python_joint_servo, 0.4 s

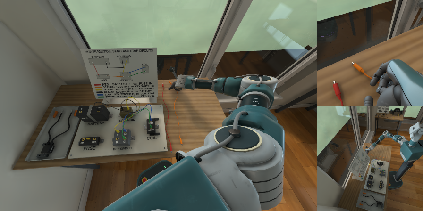R joints 47 69 -75 93 35 -50 133, 558 -390 21, 41 37 -83, 30 -92 -26, 11, tips 17 30 106, 17 66 109, 6 44 74, -10 41 66, -22 39 60. Torso joints 758. Base. Head -29 57. Camera 113 -40 645, 47 -25 -84, -48 -88 0
arm.servo_j([0.813, 1.199, -1.314, 1.631, 0.605, -0.864, 2.330])
arm.gripper.move(0.011)
arm.move_thumb(0.017, 0.030, 0.106)
arm.move_index(0.017, 0.066, 0.109)
arm.move_middle(0.006, 0.044, 0.074)
arm.move_ring(-0.010, 0.041, 0.066)
arm.move_little(-0.022, 0.039, 0.060)
torso.move(0.758)
base.move(0.000, 0.000, 0.000)
head.move(-0.499, 1.001)

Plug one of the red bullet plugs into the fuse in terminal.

arm.servo_j([0.857, 1.125, -1.290, 1.661, 0.513, -1.051, 2.390])
arm.gripper.move(0.010)
arm.move_thumb(0.017, 0.029, 0.106)
arm.move_index(0.017, 0.065, 0.108)
arm.move_ring(-0.010, 0.040, 0.066)
arm.move_little(-0.021, 0.039, 0.060)
base.move(0.000, 0.000, 0.001)
head.move(-0.498, 1.000)
